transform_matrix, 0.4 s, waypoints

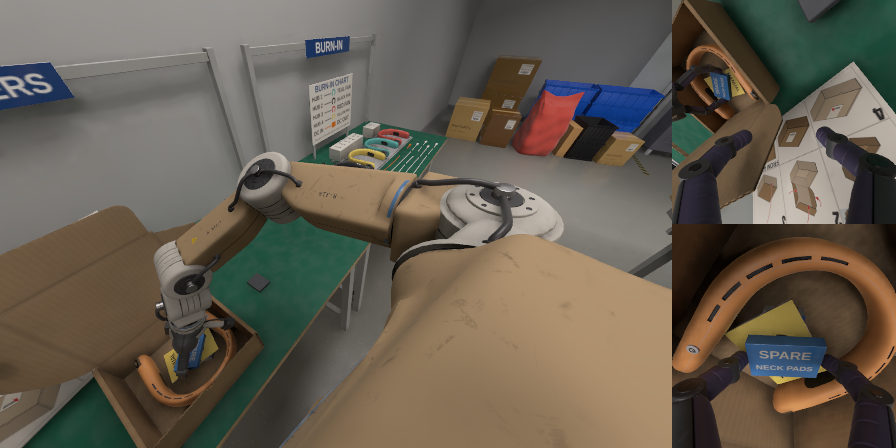R 463 -37 41, 25 25 -94, -70 71 0, 74, tips 0 -45 146, 0 46 147. L 559 180 228, 10 -35 -93, 54 81 -25, 67, tips 0 42 146, 0 -42 147. Base. Head -57 42. Camera 65 -69 632, 40 -62 -68, -83 -55 0
right matrix: -0.663 -0.705 0.252 0.463 -0.659 0.709 0.249 -0.037 -0.354 -0.001 -0.935 0.041; gripper: 0.074; thumb: 0.000 -0.045 0.146; index: 0.000 0.046 0.147
left matrix: -0.838 0.537 0.098 0.559 0.475 0.806 -0.355 0.180 -0.270 -0.251 -0.930 0.228; gripper: 0.067; thumb: 0.000 0.042 0.146; index: 0.000 -0.042 0.147
base: 0.000 0.000 0.000
head: -0.988 0.740

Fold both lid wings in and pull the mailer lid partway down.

right matrix: -0.663 -0.705 0.252 0.463 -0.660 0.709 0.248 -0.037 -0.354 -0.002 -0.935 0.041; gripper: 0.086; thumb: 0.000 -0.052 0.146; index: 0.000 0.051 0.147
left matrix: -0.841 0.532 0.101 0.559 0.471 0.810 -0.349 0.179 -0.268 -0.246 -0.932 0.228; index: 0.000 -0.041 0.147
base: 0.000 0.000 -0.001
